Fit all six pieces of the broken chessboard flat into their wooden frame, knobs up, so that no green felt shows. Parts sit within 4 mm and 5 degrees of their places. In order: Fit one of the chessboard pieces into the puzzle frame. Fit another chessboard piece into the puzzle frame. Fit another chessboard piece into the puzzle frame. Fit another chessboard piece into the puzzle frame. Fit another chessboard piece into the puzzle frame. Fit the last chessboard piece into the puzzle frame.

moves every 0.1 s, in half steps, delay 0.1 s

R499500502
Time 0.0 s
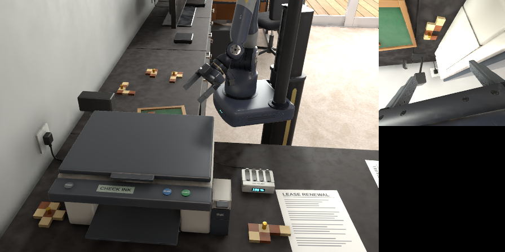C533 R504659549430561463546499411110e562551611

R492500506500504500500
R481500513502510501500
R463500524506520502500
R447500536509532502500
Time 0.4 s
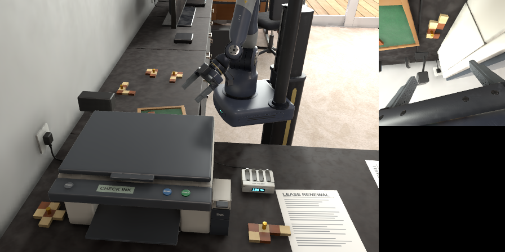C533 R500659552426561470538501408110e561551609

R432500555511542499500
R421502570514552499500
R418504583515556497500
R424504591515556495500
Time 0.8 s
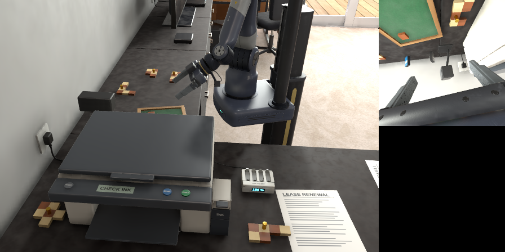C533 R484660566422563504503510401110e555552600

R429504600515556492500
R437506607513556488500
R444510613513556485500
R453510618512556484500
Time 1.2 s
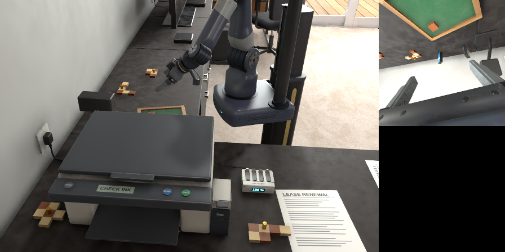C533 R469662588438567540465522409110e544554595

R465512623509554481500
R472512627506554478500
R484514626501552477500
R494516627498550477500
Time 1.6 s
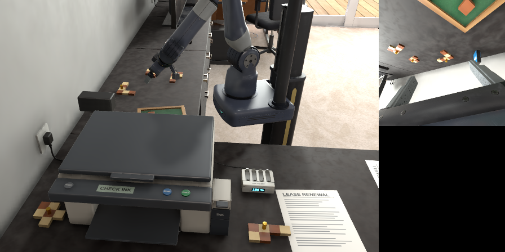C533 R462665619475574563434534433110e530557598

R505516623494548479500
R512518624490548478500
R520518620489546480500
R528520614486544483500
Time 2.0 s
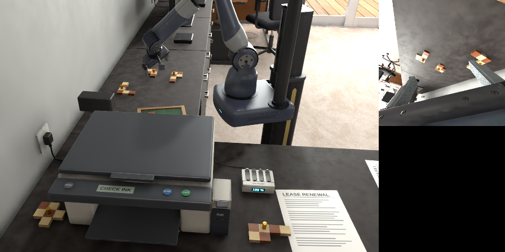C533 R464669642506579561422541454110e519561608

R537520614483542483500
R545522610479542485500
R552522605478540489500
R559524604477540490500
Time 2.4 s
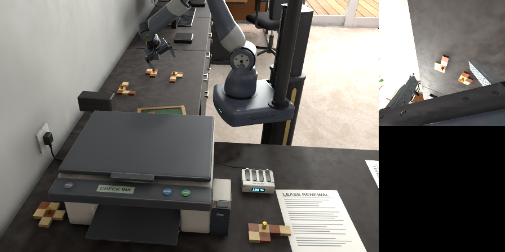C533 R473674667532585541415545473110e513566624

R564524595476538495500
R569526589474536496500
R577526585474534499500
R579528579473534503500
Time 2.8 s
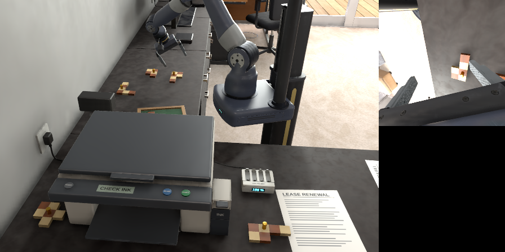C533 R488680687542590513411544489110e514572643

R583528572475534507500
R587530567475534510500
R591530560477532512500
R593530557477530514500
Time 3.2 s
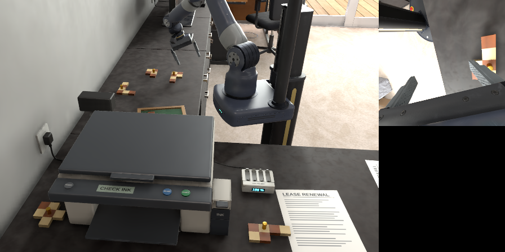C533 R506687703536592484407537504110e523578660

R597530550479530519500
R602532544482530521500
R602534535485530524500
R601534530486528525500
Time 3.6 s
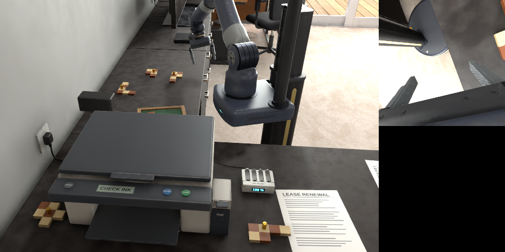C533 R528694713514592464405523521110e540584675

R601534524489528525500
R596532517492526525500
R583528511496522523500
R567522505499518520500
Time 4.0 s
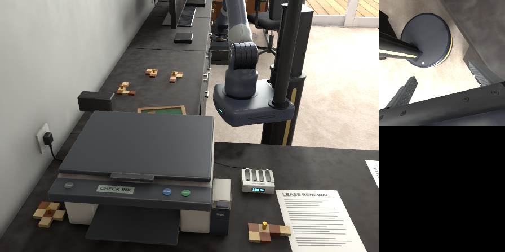C533 R549701718489590457408507539110e558590682

R548516502500512513500
R531512501501508508500
R517506499
hold
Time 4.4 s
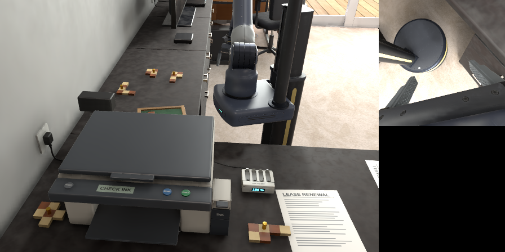C533 R558704719479588458411500545110e566592684

R500498497500500500500
hold
hold
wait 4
R498484499
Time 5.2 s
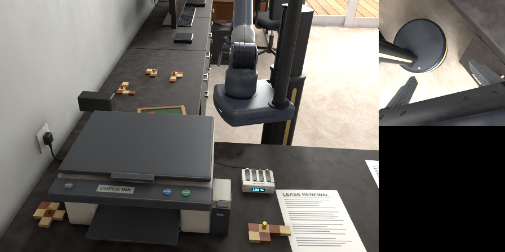C533 R558704719479588458411500545110e566592684

R496470499500500500490
R484464497
R466468497500502500483
R436478500501508498500
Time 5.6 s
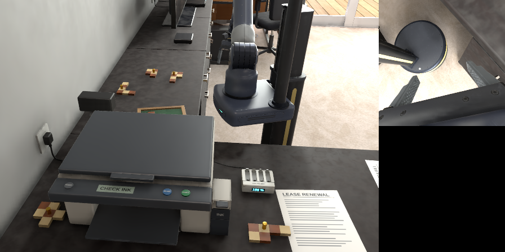C533 R554697719479588458411500546091e564588681

R411492502501512498489
R392498502501514498500
R381498503503518500489
R378500503503522500500
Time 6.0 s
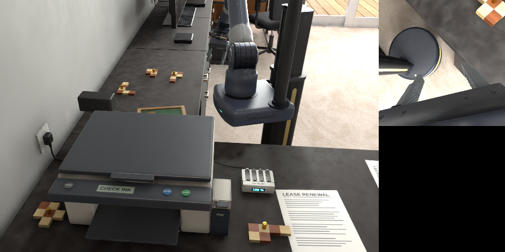C533 R532696719475589462417500555071e553587680

R375500503503522500489
R375500503503520500500
R378500503503520497489
R377500505503522497500
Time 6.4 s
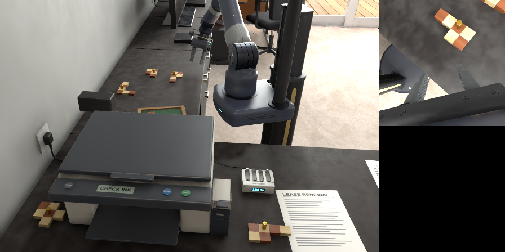C533 R504696720471590467426501568051e540588678

R377500505503522500489
R380500504503520500500
R380500504503520500500
R383500504503520500500
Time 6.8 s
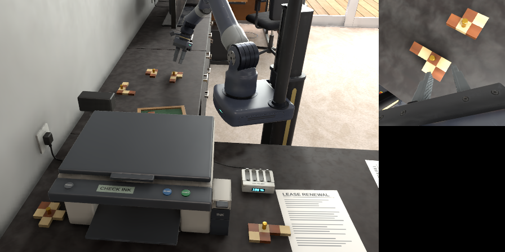C533 R477697721467591474438501578040e527592676

R394500503503518500500
R411502502503512500500
R432504502501506498500
R459510499
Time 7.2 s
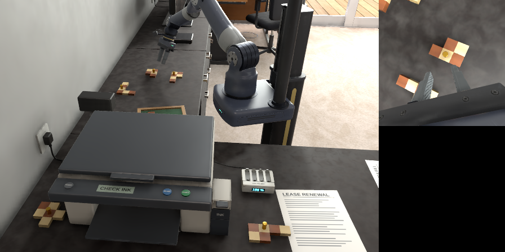C533 R457697721466591477445501584040e517599675

R481516497
R495510496
R500502497
hold
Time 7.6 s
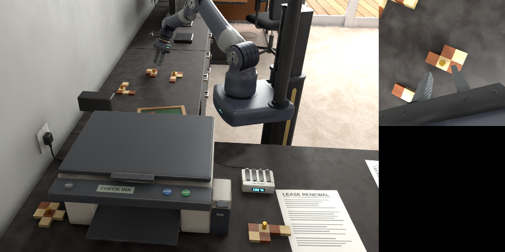C533 R454700721466591478446500584040e515601675

hold
hold
hold
R503498500
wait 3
R495504496
R487512494
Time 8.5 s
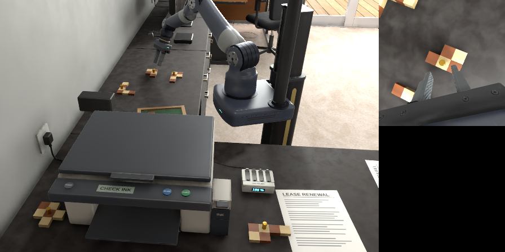C533 R454700721466591478446500584040e515601675

R482522493
R484526491
R487528491
R489524491502502501492
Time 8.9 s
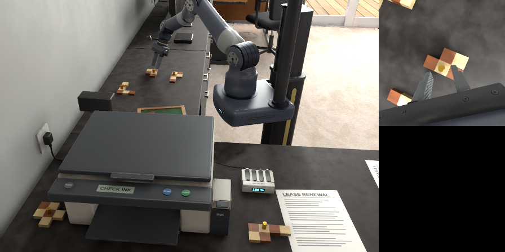C533 R451705719466591477446501584040e512605676

R492518493
R497514495500500500500
hold
R498500499
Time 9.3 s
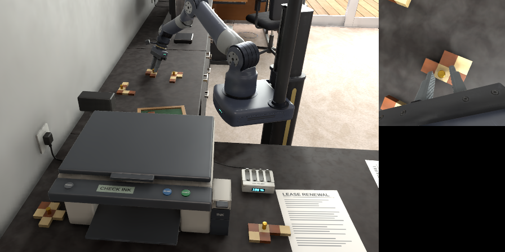C533 R449709718466591478446500584032e511607676

hold
hold
R501498498
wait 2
R501498498500500500468
hold
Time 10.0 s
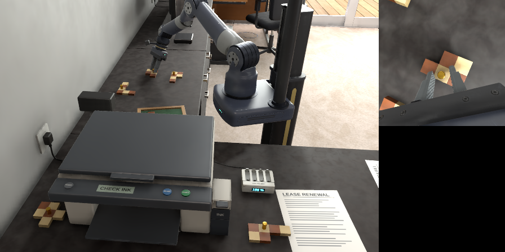C533 R449709718466591478446500584031e511607676

hold
hold
hold
hold
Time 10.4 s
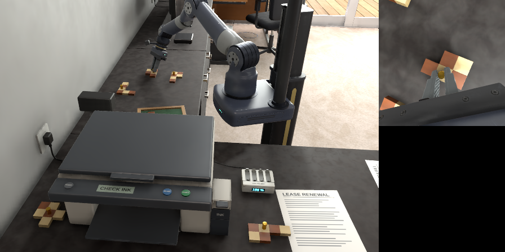C533 R449709718466591478446500584013e511607676

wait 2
R501484498
R500464497
R499440489500502500500
R497422476500506500500
R492412451500514500500
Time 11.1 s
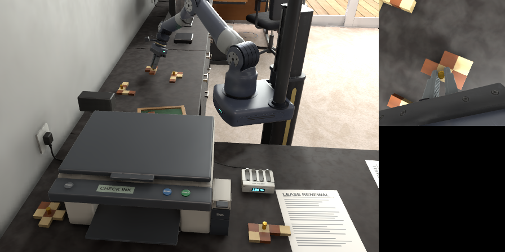C533 R449700717466591478447500585013e513598672

R489414424500520500500
R485430405500524500500
R482448392500528500500
R480464385500528500500
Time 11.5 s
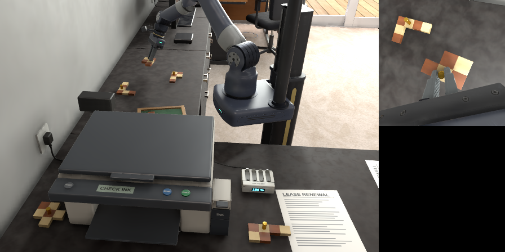C533 R446683700462591485462500592013e515579656

R480474380500528500500
R480486380500528500500
R481492378500528500500
R486496379500528500500
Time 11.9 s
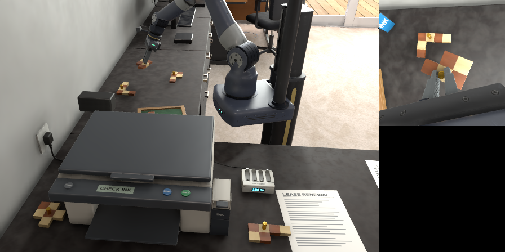C533 R441679673460591494483500599013e517568638

R491498382500528500500
R500498389500526500500
R508498399499524502500
R513498411499522502500
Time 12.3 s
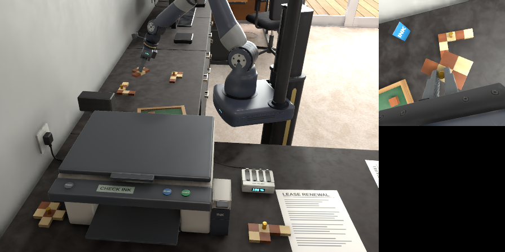C533 R440679648460591502504499600013e519563624

R517498419498520499500
R520498428498518499500
R522498432500518500500
R525498437500518500500
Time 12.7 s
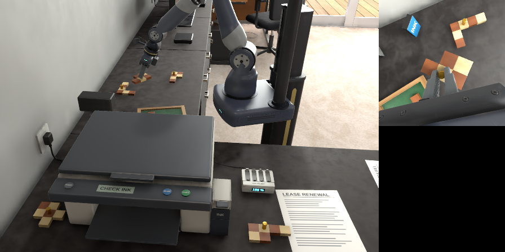C533 R444679630460592508519500598013e522560615

R527498441499516502500
R531500442499516502500
R533500441500516500500
R538500441500518500500
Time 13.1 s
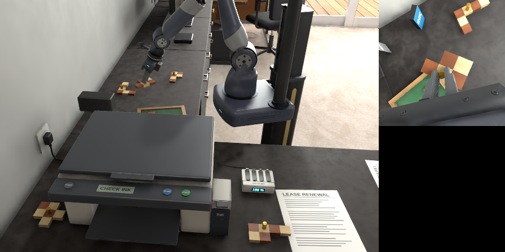C533 R451679617461591512531500595013e526558608

R544498437500520500500
R546500434500520500500
R549502431498520499500
R555506424497522500500
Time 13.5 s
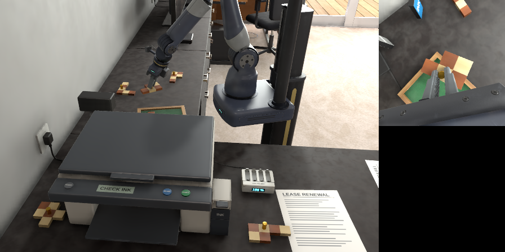C533 R461679602463591518544500590013e531557601

R561510418499526502500
R566518412500528500500
R569528409498526499500
R562544416498522499500
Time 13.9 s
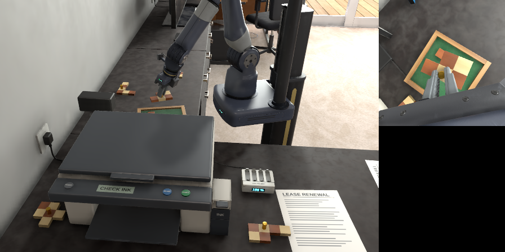C533 R474682583467591525560500580013e533557590

R554556425498518499500
R536564449498512499500
R518562476497506500500
R508550491
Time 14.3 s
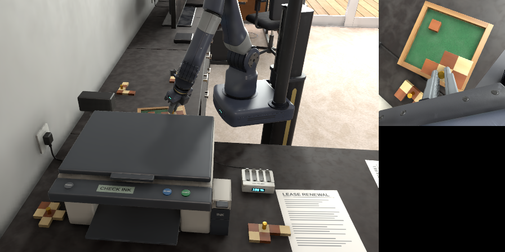C533 R484694570470591528569500573013e526565576

R504532498
R502514501
hold
hold
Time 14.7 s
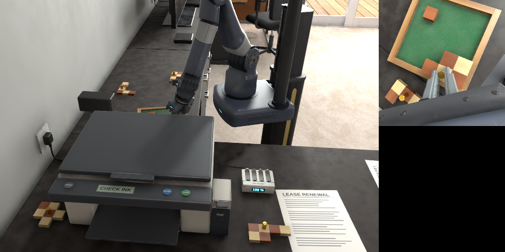C533 R485700569470591527569501572013e523567573

hold
hold
R499500502
R497500503
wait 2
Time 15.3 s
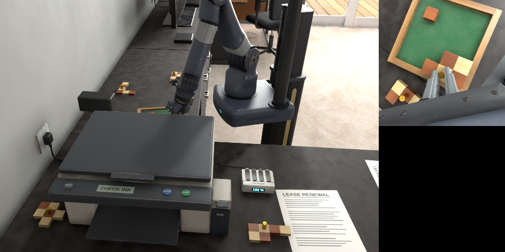C533 R485700569470592527569501572013e523567573

hold
R502506501
R504512501497500500500
R503514500
R502514501
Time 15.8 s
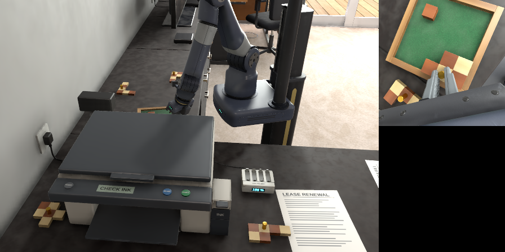C533 R485703569470592526569502572013e521569572

R502514501
R502512501
R503510500
R503508500
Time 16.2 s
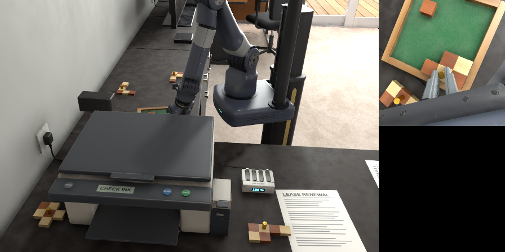C533 R485706569470592526569502572013e519571570

R503504500
R500502500
hold
R502500501
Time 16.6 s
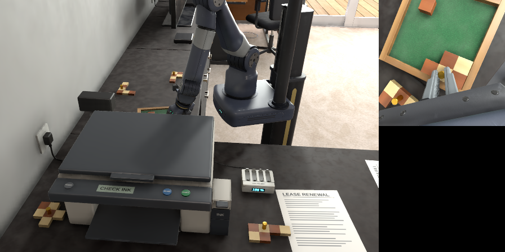C533 R485707568470592526569502572013e519571569

hold
hold
hold
hold
R500500503500500500510
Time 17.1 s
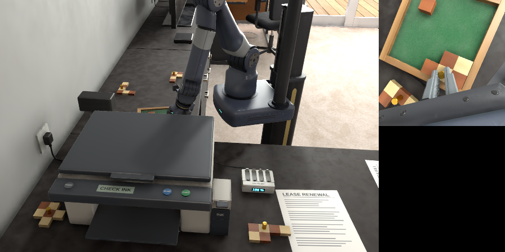C533 R485707568470592526569502572013e519571569

R500500503500500500508
hold
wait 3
R500484500
R499468502
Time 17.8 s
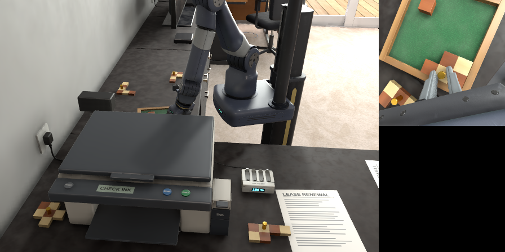C533 R485706569470592526569502572021e520571570

R495446506
R485430514500498500519
R463428531500490500500
R438434547500482500500
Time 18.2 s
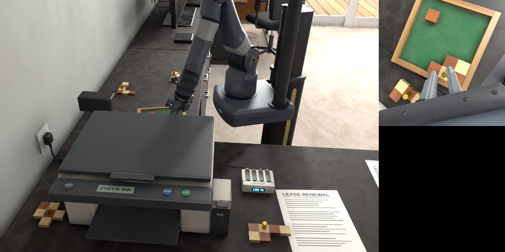C533 R483694570469592525568502574029e527562581

R421452558501476498500
R410468565501472498500
R410482565500472500500
R412490562502472501500
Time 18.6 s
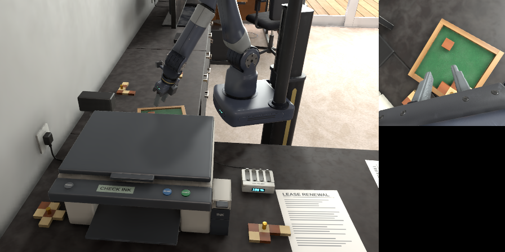C533 R464684583466592519553502585040e525560593

R416496560502474501500
R422498560502476501500
R433500559502478501500
R443500557500478500500
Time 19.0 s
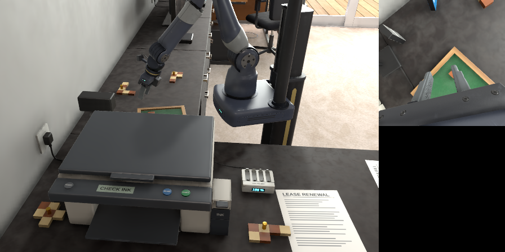C533 R446683596462592513536501593040e517563600

R450500557500480500500
R453498560502480501500
R460500561502480501500
R465500562500482500500
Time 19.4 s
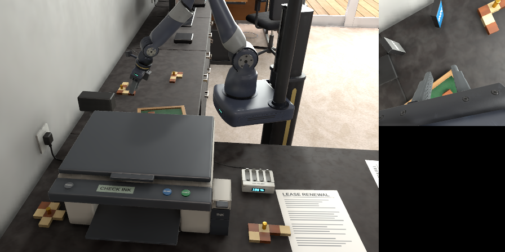C533 R435683609461592507521501598040e512565608

R469498566500482500500
R475498568500480500500
R478500574502480501500
R482500579502480501500
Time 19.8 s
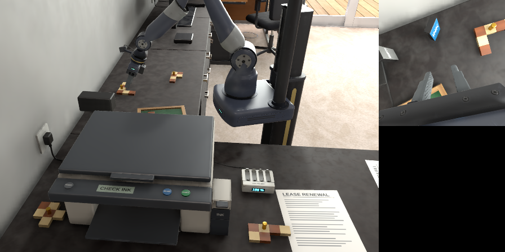C533 R428683624460592502507501600040e508568617

R484500586500478500500
R481502595500474500500
R480508602502472501500
R479514606502472501500
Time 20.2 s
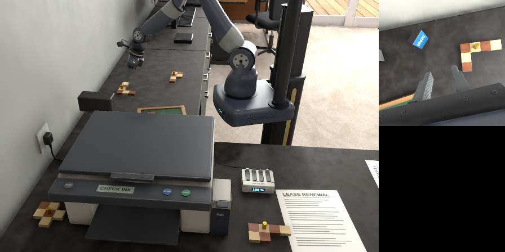C533 R423684644460591495489501599040e505573629

R477526607502474501500
R477538594500478500500
R481546565500486500500
R484548537502492501500
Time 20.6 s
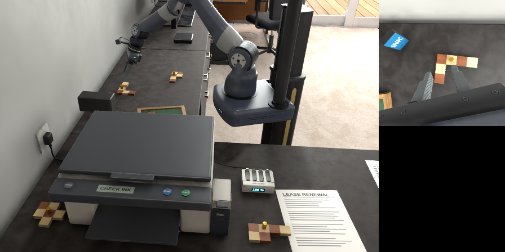C533 R418691665462591488471501596040e498585643

R488540514
R493526502
R497512497
hold
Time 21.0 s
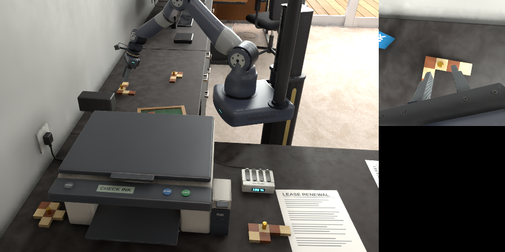C533 R415699668461591487469500595040e495591645

hold
hold
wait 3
R503498497
hold
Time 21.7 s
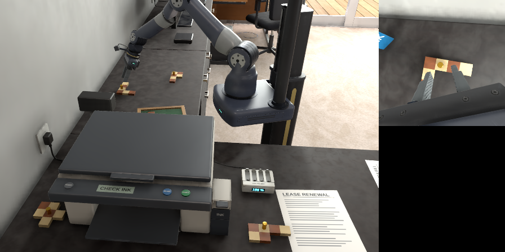C533 R416699668461591488469500595040e495590645

hold
hold
R497504497
R491514495
R488524492
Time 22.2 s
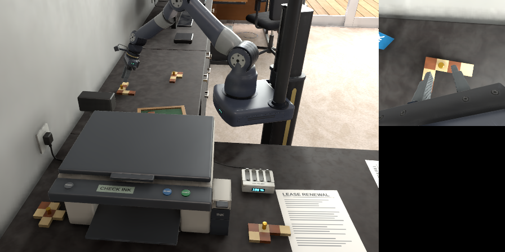C533 R415700667461591488469500595040e494592645

R485530493
R487530494
R490524496500500500492
R494518498
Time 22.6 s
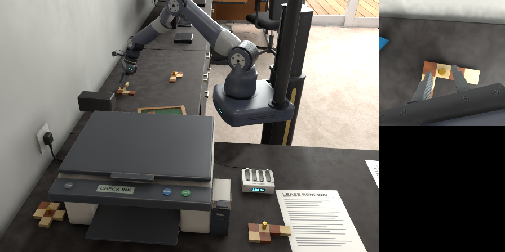C533 R411707666462591487469500595034e491597645

R494512498
R498506499
R501502498
hold
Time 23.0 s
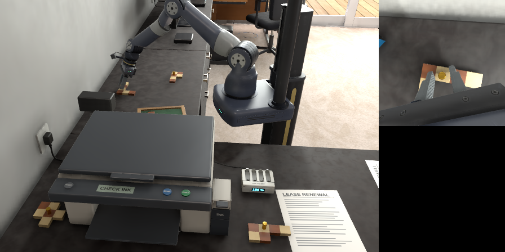C533 R411709666461591488469500595032e490599645

hold
R503498500500500500468
hold
hold
hold
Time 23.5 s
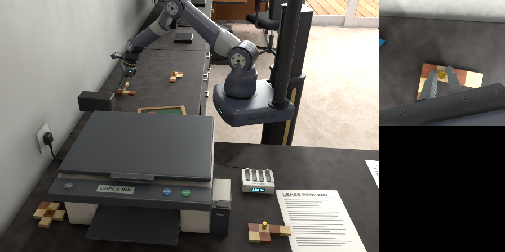C533 R411709666462591487469500595014e490599645

hold
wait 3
R501484498
R503468497500502500500
R508446491500510500500
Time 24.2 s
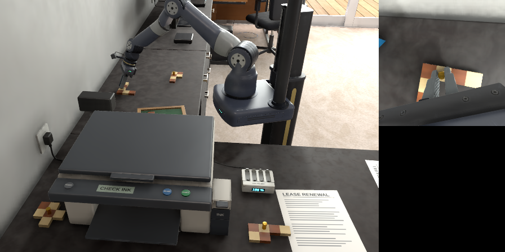C533 R411707666461591488470500595013e491597644

R513428482502518501500
R527426463502530501500
R540436447500540500500
R545450441500542500500
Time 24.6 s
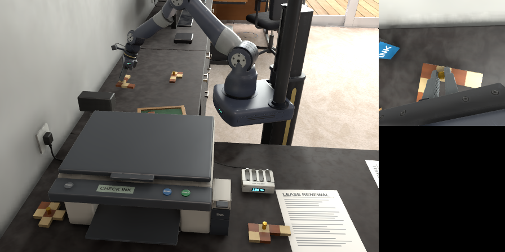C533 R415693660459591495487500599013e499581635

R544468443500538500500
R543480444500534500500
R540486447498532499500
R536490452498530499500
